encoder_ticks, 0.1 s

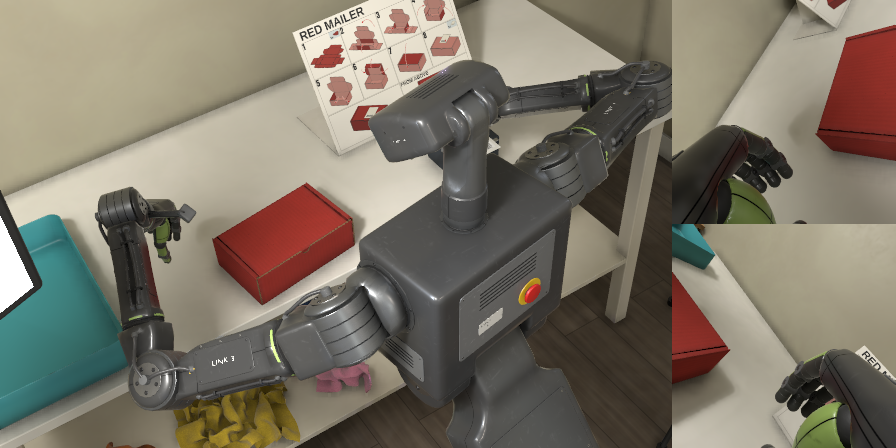R joints 65 85 -78 131 38 -32 45, 455 -264 173, 38 9 -92, 83 42 38, 40, tips 15 19 124, 21 74 125, 4 74 125, -13 75 122, -27 77 110. L joints 53 43 -31 92 72 -83 -16, 545 238 184, 1 -1 -100, -70 71 -1, 40, tips 15 -19 124, 21 -75 125, 4 -74 125, -13 -75 122, -27 -77 109. Torso joints 416. Base. Camera -654 700 1391, 59 -41 -69, -64 -76 -9
2792,3011,1166,3533,2485,1682,2556,40,15,19,124,21,74,125,4,74,125,-13,75,122,-27,77,110,2649,2539,1698,3094,2867,1102,1865,40,15,-19,124,21,-75,125,4,-74,125,-13,-75,122,-27,-77,109,416,0,0,2048

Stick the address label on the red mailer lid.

2726,3084,1151,3575,2202,1734,2802,40,15,19,124,21,74,125,4,74,125,-13,75,122,-27,77,110,2650,2537,1697,3092,2866,1103,1864,40,15,-20,125,21,-75,125,4,-74,125,-13,-75,122,-27,-77,109,416,0,0,2048
